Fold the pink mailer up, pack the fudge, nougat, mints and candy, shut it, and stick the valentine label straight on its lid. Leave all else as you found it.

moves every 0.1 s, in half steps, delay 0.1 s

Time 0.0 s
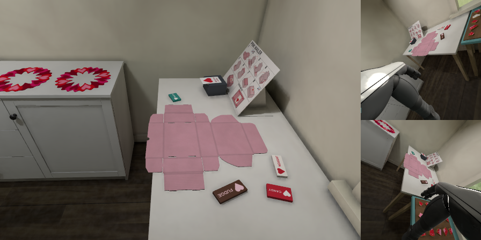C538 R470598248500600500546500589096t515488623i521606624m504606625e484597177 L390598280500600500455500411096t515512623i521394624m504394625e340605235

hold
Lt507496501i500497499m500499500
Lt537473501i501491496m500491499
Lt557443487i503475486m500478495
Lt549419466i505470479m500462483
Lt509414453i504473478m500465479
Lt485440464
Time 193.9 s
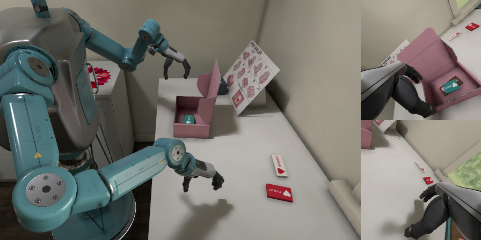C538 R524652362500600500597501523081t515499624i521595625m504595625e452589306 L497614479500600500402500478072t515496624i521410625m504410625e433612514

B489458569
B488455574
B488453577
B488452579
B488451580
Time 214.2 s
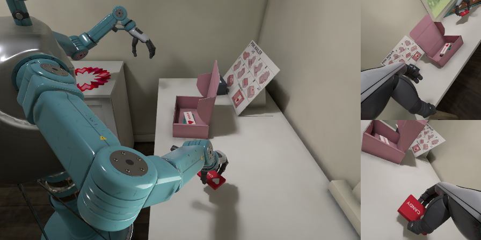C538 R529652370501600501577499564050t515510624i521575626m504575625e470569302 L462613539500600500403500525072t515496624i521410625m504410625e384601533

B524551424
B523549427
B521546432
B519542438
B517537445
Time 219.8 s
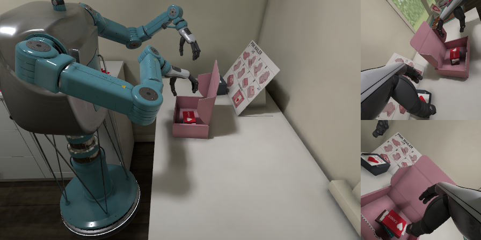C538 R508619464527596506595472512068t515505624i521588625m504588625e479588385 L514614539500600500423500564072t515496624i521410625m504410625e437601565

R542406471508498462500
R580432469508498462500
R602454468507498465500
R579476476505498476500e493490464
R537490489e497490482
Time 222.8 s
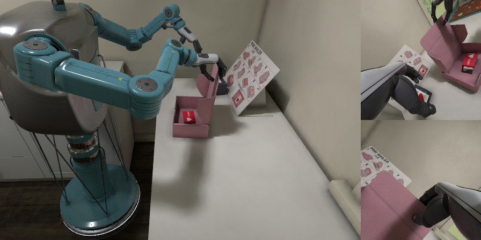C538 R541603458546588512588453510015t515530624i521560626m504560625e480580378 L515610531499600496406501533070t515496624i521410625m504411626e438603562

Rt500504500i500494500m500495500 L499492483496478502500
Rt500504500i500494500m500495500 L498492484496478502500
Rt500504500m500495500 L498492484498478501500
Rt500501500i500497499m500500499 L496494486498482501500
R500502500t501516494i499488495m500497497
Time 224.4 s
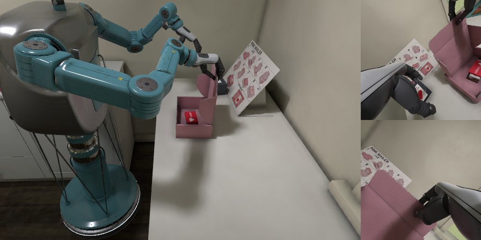C538 R541603458545588512588453509000t516538623i521551625m502549623e480579378 L514608526500600493401500512070t515496624i521410625m504411626e440604559

R490504498500500480500t504535481m503491494 L525486468
R480508498503498462500 L552472437500498500500
R475518497507498454500e483542481 L566466418
R480520498506498452500e484544487 L564466419
R482530499504498453500e482548494 L563468422500498500500
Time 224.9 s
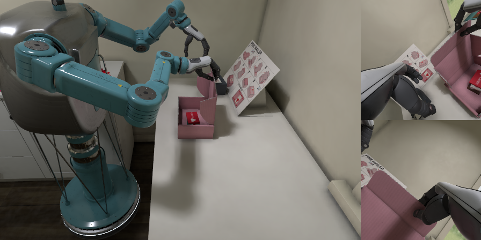C538 R537604458569571515570430508000t515538623i521551625m504550623e477587375 L526602511499600493401500511070t515496624i521410625m504411626e454598548

R487538499504500453500e481552501 L564474419501498502500
R488546498507500454500e478554509 L563486413502500504500
R487552501505500455500e478554516 L560500410501500508500e545452427
R489556500505500455500t504532483i497475486m501488494e480552524 L555508410502500510500e540446429
R494556500505500455500e481548532 L551514414500500511500e534450425
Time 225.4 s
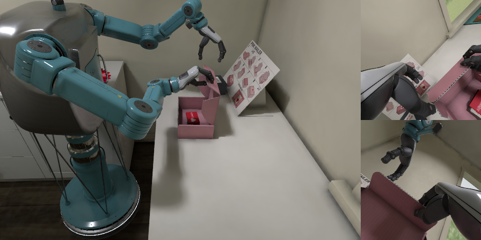C538 R534611458592535518535406504000t515540623i521551625m505551623e473599378 L540599489493600494401493511070t515496624i521410625m504411626e468586529

R498556501505500455500e481544543 L539526432e519470438
R501550502505500459500t504534482m497490495 L525538457499500503500
R503536501501500476500 L513550479
R503520501499500492500t505535481i498479488m497489494 L506556493
R503512501 L503558497500500500500
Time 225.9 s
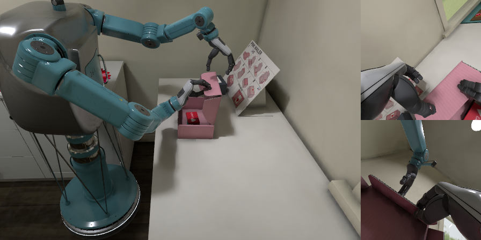C538 R534617458598505519505400500000t515538624i521549624m508551623e469607386 L546608478489599494401490511070t515496624i521410625m504411626e469584519

L502556499
L500536500
Rm497488493 L501514502
hold
hold
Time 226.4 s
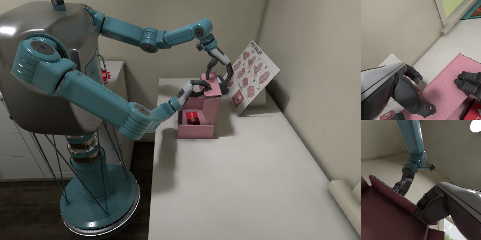C538 R534617458598505519505400500000t513538623i520549624m504551623e469607387 L546616478489599494401490511070t515496624i521410625m504411626e468588519

Rt508535481
R502502499500500500500
hold
hold
hold
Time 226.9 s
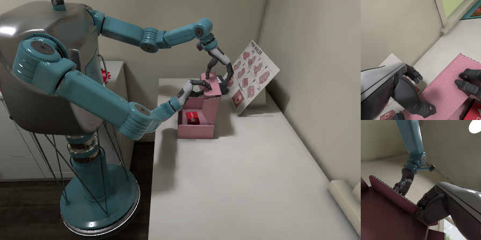C538 R534617458598504520504400500000t513538623i520549624m503551623e469607386 L546616478489599494401489511071t515496624i521410625m504411626e468588519

R500500500500500500500
hold
Rt508536480i499480489
R503502501
Lt500498501
Rt504519492i500490495m502494496 L502504499501498502500t500493501i500505500m500506500
Rt500499500i500499500m500499500 L502506499500492504500t500487500i500511500m500511500
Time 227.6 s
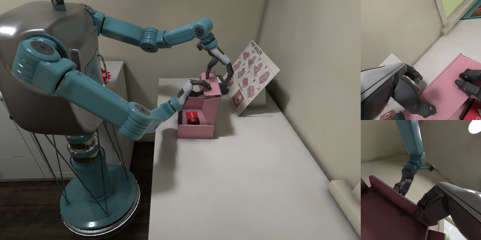C538 R534617458598504520504400500000t514538624i521549624m503550623e469606386 L546616478488599494401489510070t515496625i521412625m504412626e468588519

R496506500499500503500i500501500m499501500 L502506499500492504500t500489500i500512500m500512500
R485514500498502505500t500499500i499502500m499502500 L501504502t501490500i500512500m500512500
R467522499499502507500i500502500m500503500 L496506502t501489500i500512500m500512500
R447522498t500498500i499502500m500502500 L494512502500500500500t500489500i500512500m500513500
R443518489t501493500i500510499m500509500 L496516502t500489500m500506500
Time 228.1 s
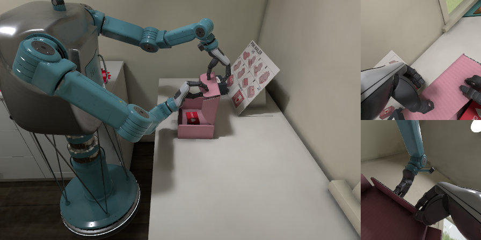C538 R527620458598507519507400501004t513535624i520553625m502554623e467609385 L545617478486599494401486507039t515486625i521431626m504432626e468588518

R461510473500500504500t501487500i500517500m501516501 L496524502t500489500i500506500m500505500
R477506460497498508500t501486501i501519501m501518502 L496528502t500488500i500504500
R481504456498498510500m501512501e498486449 L496528500t501496499i500503499m500502499
R481504456498498510500 L496528500t501498499i500503499m500502499
R482504458498498510500m501502500 L494526500i500502499
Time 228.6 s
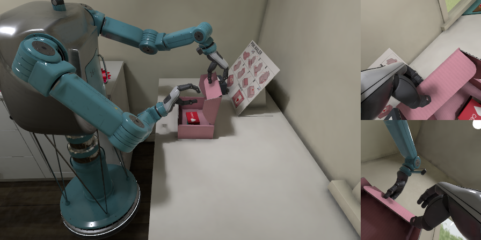C538 R519622449597514520514401503039t515520625i521574625m503574625e465608373 L544621478486599494401486507024t515476624i521438625m504437625e467591519

R482504458499498509500 L492526501t500498499
R480504458499498509500 L492520501
R480504458497498508500 L492518501
R481504456497498508500e490482454 L492514501
R481506456498498510500 L490510502
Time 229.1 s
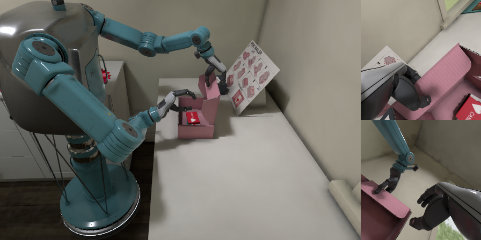C538 R514624438595523522522403505040t514519625i521574625m504574625e462605361 L542625479486599494401486507023t516476623i521438625m504438625e466594520

R482504458498498510500 L490506502t500494499i500505499m500503499
R480506458498498510500 L490508502t500493499
R480504458499498509500 L488510503t500492499i500506499m500504499
R484504468499498507500 L488510503t500491499i499506499
R493502483 Lt499490498i499507498m500503499
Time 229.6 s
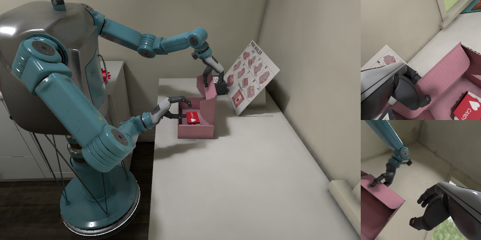C538 R509625427592531523530405507040t514519625i521574625m504574625e457601350 L540625479486599494401487507018t516474624i521441625m504441624e464596522

Lt500489498i499508498m500504500
Lt500488498i500508498
Lt500487497i500508498m500504500
Lt500486496i500509497m500505499
Lt500486496i499510497m500506499
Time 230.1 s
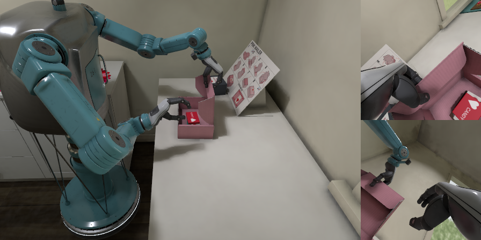C538 R509625427592531523530405508040t514519625i521574625m504574625e457600349 L539626479486599494401486507007t515467623i521446624m504446624e464597522

R500502500 L498502501t500489497
Lt500494499i500505499m500502500
Lt500497499i500502500m500501500
Lt500498499i500501500m500499500
Lt500499500i500499500
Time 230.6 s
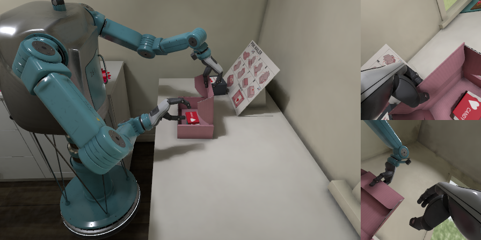C538 R509625427592531523530405508040t514519625i521574625m504574625e457600349 L539626479486599494401486507007t515469624i521447624m504447624e464597522

Lt499500500i500499500m500499500
Lt499500500
Lm500499501
Lt500499500
Lt500499500i500500501
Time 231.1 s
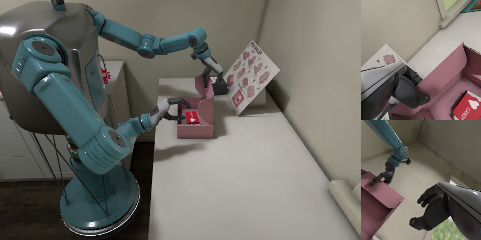C538 R509625427592531523530405508040t514519625i521574625m504574625e457600349 L539626479486599494401486507012t515472624i521445625m504445625e464597522

hold
hold
Li500501499
L489506500501500491500t500498500
L466510501499498477500
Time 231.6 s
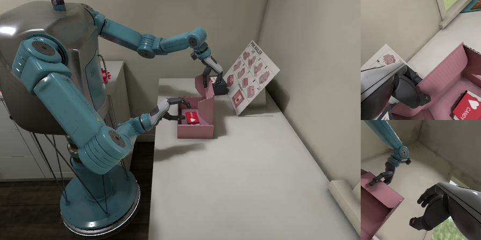C538 R509625427592531523530405508040t514519625i521574625m504574625e457600349 L539626479488599494401488507015t515474625i521444626m504445626e463598523

L446516501497498462500
L440520501497498456500
L444526500498500453500t500498499
L448532500498500453500
L451536501495500452500
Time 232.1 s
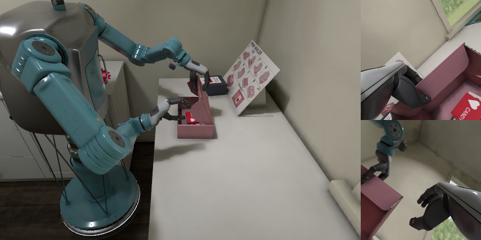C538 R509625427592531523530405508040t514519625i521574625m504574625e457600349 L527630479526596492404526506016t515475625i521443625m504444626e446616536

L452540500495500452500
L457544501498500453500e406550524
L461546501499500455500e408542514
L468544501497500458500e411540500
L472544501496500460500e414536486
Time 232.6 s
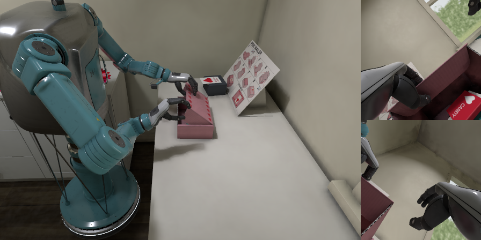C538 R509625427592531523530405508040t514519625i521574625m504574625e457600349 L517639479562578490422563504017t515475624i521443625m504444626e422628541

L478544500497500462500e421534477
L481546501498500464500e430528468
L485542500499500472500
L491526499500500485500
hold
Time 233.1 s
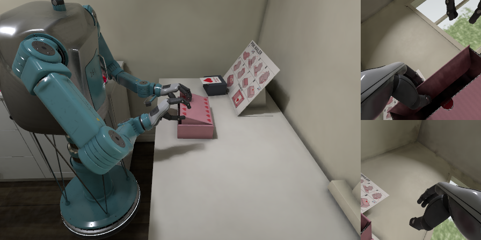C538 R509625427592531523530405508040t514519625i521574625m504574625e457600349 L513647479580559489441580503018t515476625i521443625m504443626e408634536

hold
hold
L500498500500500504500t500498500i500501500m500501500
L499496498499500509500t500499500i500501500m500501500
L497496499501500517500t500501500i500499500m500499500
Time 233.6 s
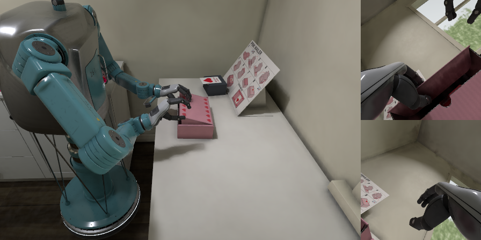C538 R509625427592531523530405508040t514519625i521574625m504574625e457600349 L513647479579561489439579503020t515477625i521442626m504442627e407634535

L493500499502500525500i500499499m500499499
L488500498502500532500t500501499i500498499m500499499
L487498499501502534500t500500499i500499499m500499499
L487496499500502537500t500503499i500490499m500491498
L487498499501500539500t500508499i499483499m500487498
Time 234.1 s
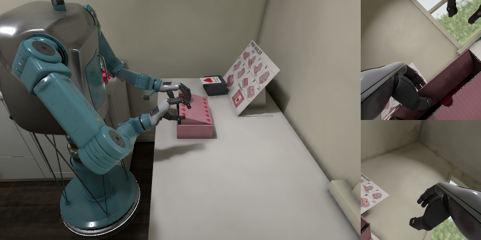C538 R509625427592531523530405508040t514519625i521574625m504574625e457600349 L510647479560579489421561504034t515483624i521435626m504434627e413632540

L485496500503500538500t500513499i499477498m501483497
L485496500502500536500t500516499i499480499m501480497
L485496500501500534500t500508500i500493500m501484497
L485498500501500532500t500500501i501501501m500490498
L489498500500502522500t500494501i501505501m500500501
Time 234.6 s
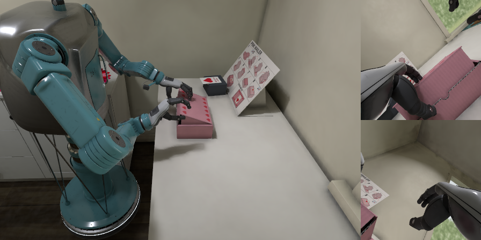C538 R509625427592531523530405508040t514519625i521574625m504574625e457600349 L505646479533594491406533505074t515498624i521410625m505407622e422629540

L495500498t500494500i500506501m499507503
L499502498501500502500t500495500i500506501m499508503e508496503
hold
Li500505500m500504500
R500500500
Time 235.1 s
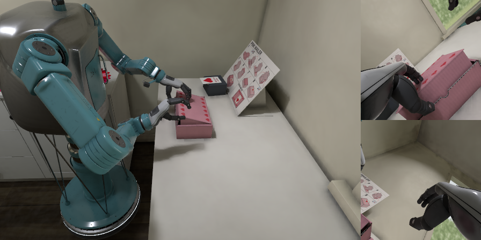C538 R509625427592531523530405508040t514519625i521574625m504574625e457600349 L504647479529595491405529506062t515491624i521416626m504414625e424628541

L497506499500498506500m500503500
L493516494501494517500m500503500
L492522492501492523500
L494526492500494526500i501500500
L497522493500496522500i500498500m500504500
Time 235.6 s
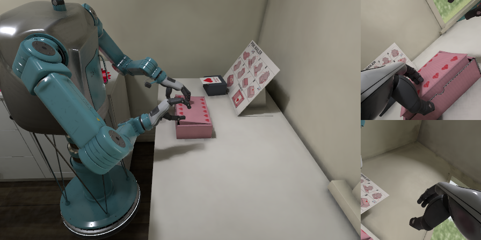C538 R509625427592531523530405508040t514519625i521574625m504574625e457601349 L503650478516598493401516501059t515491624i521419625m504415625e427628536

Li500497500
L499504498500500504500m501503500
hold
hold
hold
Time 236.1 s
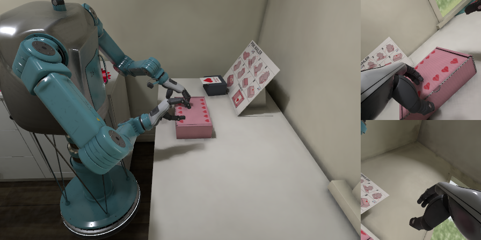C538 R509625427592531523530405508040t514519625i521574625m504574625e457601349 L502652477510599493401511501060t515491624i521416625m504417625e428628535

Lm500501500
L500506500
L500508500
L500508500
L500506500m500500501
Lm500499500
hold
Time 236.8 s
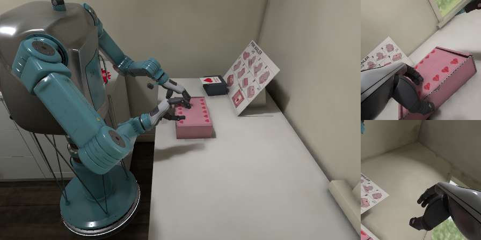C538 R509625427592531523530405508040t514519625i521574625m504574625e457601349 L502653477511599493401511501060t515491624i521416625m504417625e428628535

hold
Lm500499501
Lm500500501
Rt501495499i500505500m500505500 Lt500494500i500506500m500505501
Lt500488500i500512500m500511501
Ri500504500 Lt500488500i500512500m500512501
Rt500499500 Lt500489500m500512500
Lt500497500i500506500m500506500
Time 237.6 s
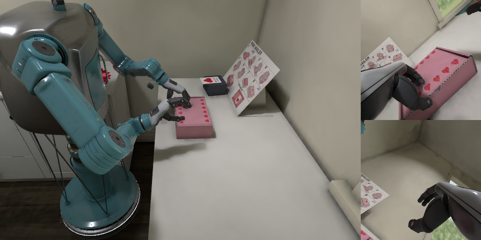C538 R509625427592531523530405508050t515514624i521579625m504579625e457601349 L503652477511599493401511501038t515478625i521428626m504424626e428628535

Lt500497500m500506499
L498508501t500502500m500506500
hold
Lm500506500
Lt501490498i500505499m500503499
Lt502475493i499514495m500508497
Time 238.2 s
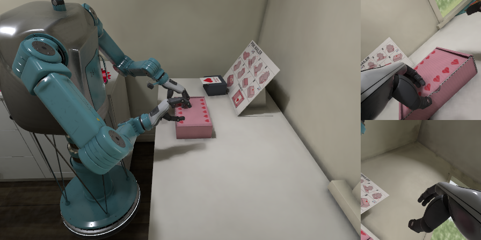C538 R509625427592531523530405508050t515514624i521579625m504579625e457601349 L503652477511599493401511501033t515477624i521433625m504427626e428628535

Lt503470490i499519493m500510496
Lt502479494i500510497m500507498
L503504501500500500500t500493498i500499501m500503500
R506502500492492508500 L497480503504504500500t500499500i500500501
R517506499478480520500e505446465 L490450506510508502500t499504502i500498502m500499502
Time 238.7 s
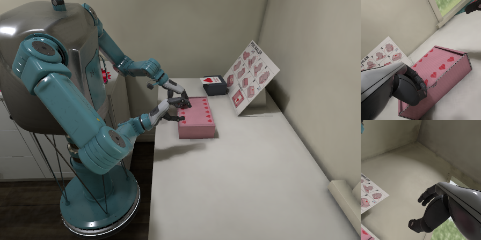C538 R509626427591533524531406510050t515514624i521579625m504579625e457599348 L502652477510599494401510502002t516457619i521445622m504435623e428628535

R525510498467470531500 L491436519511508500500t499518505i501487503m500496502
R527510497465466534500 L498448538508502494500
R519508499472474527500 L505472543506498493500
R509504501486486514500
L503498507
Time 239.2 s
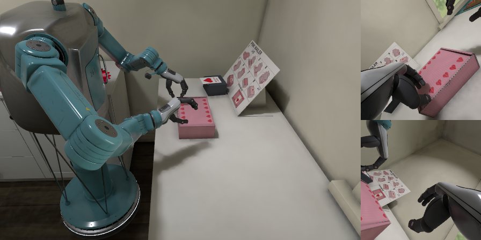C538 R514629427575559532546420540050t515514624i521579625m504579625e457584339 L501642485513599500401513505028t515474624i521432625m504432625e430625540

L502500499
R500500500500500500500 L501500502
R506502500492494508500 L508496529500496496500
R513506501483484516500 L519490566500492489500
R518506501478480520500 L526486589500490485500
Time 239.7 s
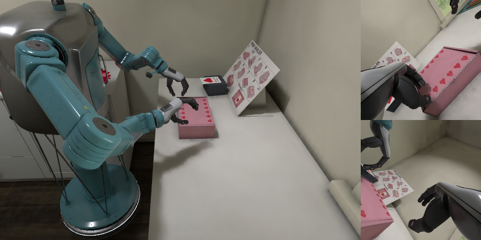C538 R515630427569565532548426547050t515514624i521579625m504579625e457581338 L503641491516599501401516502028t515475624i522432625m504432625e428624544

R518506501479478522500 L529486594501490482500
R517506499479478522500 L529486594501488482500
R517508499477478523500 L529486594502488484500
R520510502471476525500 L529486596502488484500e470474552
R526510504469470530500 L528488597501488482500e469472550
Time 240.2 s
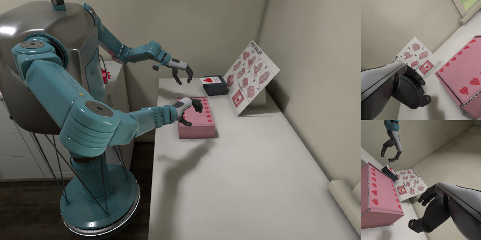C538 R519633427548583528549448570050t515514624i521579625m504579625e460569338 L511637515530595504405531493028t515475624i522432625m504432625e420619558

R528510505466468534500 L528488597501488482500
R530512505465468534500 L528488597501488482500
R529512503464468533500 L529486596501488482500
R529512503465468534500 L528488592502488484500
R528514505465468534500e545468607 L518490564502492488500e489492509
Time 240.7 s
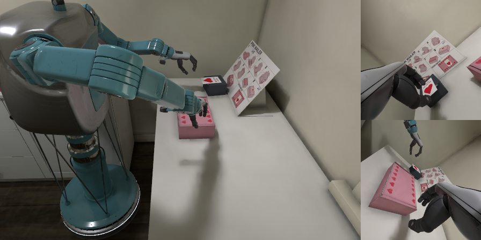C538 R525636427515598509534486593050t515514624i521579625m504579625e474547359 L519633540544589509412545484028t515475624i522432625m504432625e413613567

R527514508466468532500e538504597 L508496529e494492507
R517512504475478523500e524516563
Re511512526
R499502498496498502500
hold
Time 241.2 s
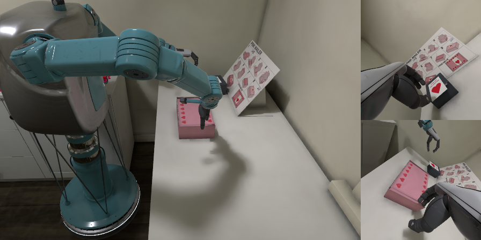C538 R528638428499600493520507598050t515514624i521579625m504579625e479549373 L520632544546588510413547483028t515475624i522432625m504432625e412612568

R500500500500500500500
hold
hold
Le502492506
Le506476519
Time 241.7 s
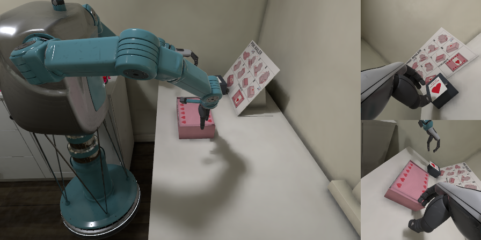C538 R528638428499600493520507598050t515514624i521579625m504579625e479549373 L520632544546588510413547483028t515475624i522432625m504432625e412612568

L502500499e510460528
Le512454530
Le512456528
Le513458525
L503516503501500487500e500486511
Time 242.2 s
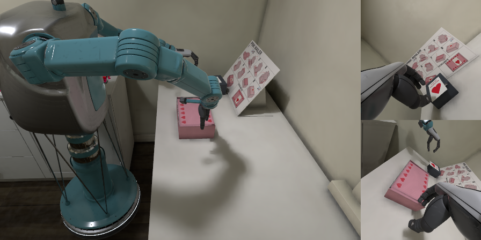C538 R528639428498600493520507598050t515514624i521579625m504579625e479549373 L521633544546588510413547483028t515475624i522432625m504432625e415601575

L510540504506500467500e480534484
L513560501508500458500e467572457
L513560501509500455500e466586439
L512560504509498455500e471584430
L513560505509498459500e489568433
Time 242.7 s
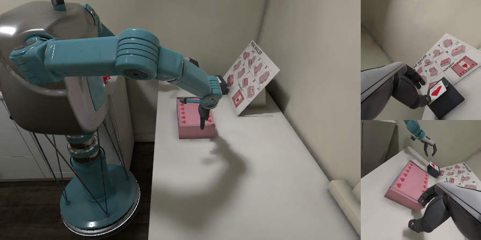C538 R528638428499600493520507598050t515514624i521579625m504579625e479549373 L525643545570570514432572486028t515475624i522432625m504432625e410612568

L516558502508500462500e514544444
L527544502507502469500e537524459
L540528503506502478500
L549514508504500488500
L550506510
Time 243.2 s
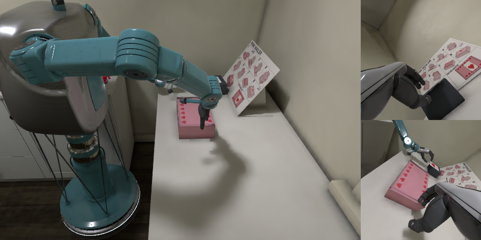C538 R528639428499600493520507598050t515514624i521579625m504579625e479549373 L534654546586547518454588491028t515475624i522432625m504432625e418623554

L534500508
hold
hold
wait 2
Lt500495500i500504500m500504500
Lt500494500
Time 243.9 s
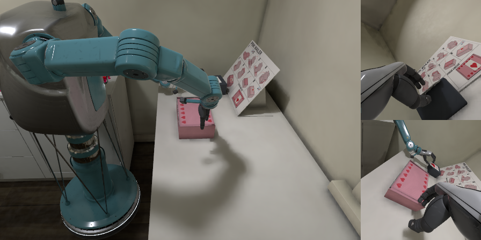C538 R528638428499600493520507598050t515514624i521579625m504579625e479549373 L538654547586547518454588491028t515475624i522432625m504432625e422622552

Lt500494500i500504500m500504500
Lt500495500i500504500m500504500
Lt500496500i500504500m500504500
Lt500496500i500504500m500504500
Lt499496500i500504500m500504500
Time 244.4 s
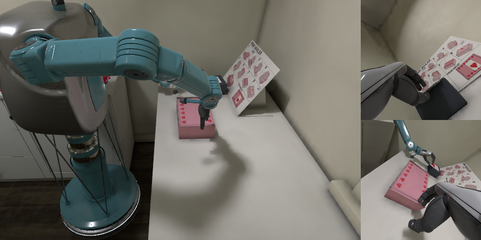C538 R528638428499600493520507598050t515514624i521579625m504579625e479549373 L538654547586547518454588491014t516467624i522438625m504438625e422622552

Lt499495500i500504500m500504500
Lt500495500i500505500m500504500
Lt500495500i500505500m500504500
Lt500495500i500505500m500504500
Li500505500m500504500
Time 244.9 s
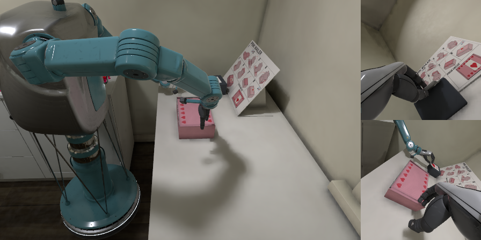C538 R528638428499600493520507598050t515514624i521579625m504579625e479549373 L538654547586547518454588491000t515460625i522445626m504445625e422622552

Lt500496499i499503499m500501500
Lt502480491i498512494m500505497
Lt504466482i498521489m500510494
Lt506462477i498526485m501513492
L500502500t506464478m501513493
